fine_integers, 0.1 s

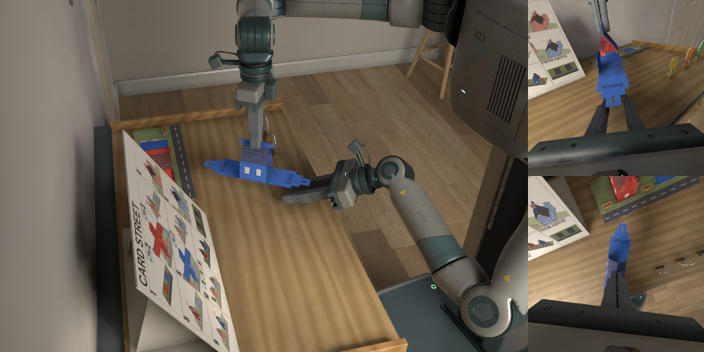R 546 -237 168, 0 0 -100, -64 -77 0, 1. L 481 -186 32, 69 -58 -43, -64 -76 0, 30. Base. Camera 957 751 908, -31 -72 -62, -92 40 0
54613,-23743,16781,29502,-10739,30,108,48111,-18608,3205,22368,-8179,14197,3024,0,0,0

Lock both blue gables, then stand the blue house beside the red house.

54631,-23807,16116,29504,-10738,30,0,48166,-18563,3192,22311,-8179,14286,0,-1,-10,1
